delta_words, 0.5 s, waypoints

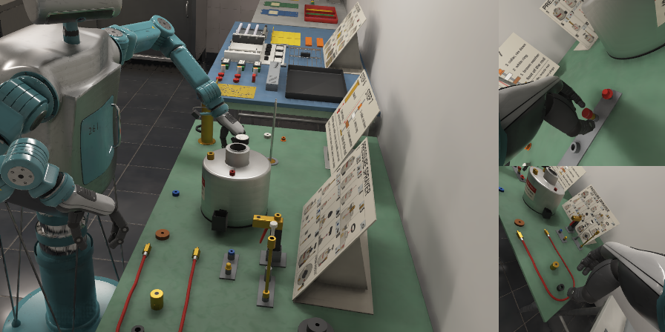R -257 631 814, 0 100 0, 94 0 34, 40, tips 15 19 124, 21 74 125, 4 74 125. L -4 818 1593, 4 100 -2, -90 5 43, 19, tips 15 -23 124, 15 -70 125, 7 -43 74. Base. Camera 868, 3 48 88, 100 -6 0

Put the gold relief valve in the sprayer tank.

R close 1t500500500i500500500m500500500 L right 1 up 1 away 1 close 1t500498500i500502500m500500499
